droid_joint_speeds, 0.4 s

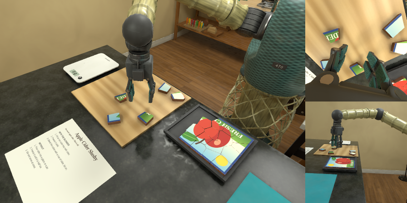R joints 124 48 57 90 -68 -84 0, 807 -344 67, 1 1 -100, -55 83 0, 57. Torso joints 593. Camera 1183 5 505, -58 -45 -68, -62 78 0

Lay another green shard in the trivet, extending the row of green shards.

[-0.07, 0.12, -0.01, -0.26, -0.07, -0.05, -0.77, 0.49, -0.002]
